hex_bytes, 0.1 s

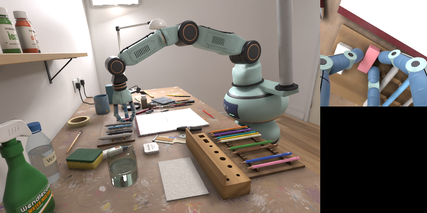R -177 299 782, 5 99 12, 19 11 -97, 23, tips 0 -25 147, 14 9 146, -15 9 147. Base. Camera 328, -2 30 95, 100 7 0

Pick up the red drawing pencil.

8067F67A7800800800D5C800800800800800800800800800800800800
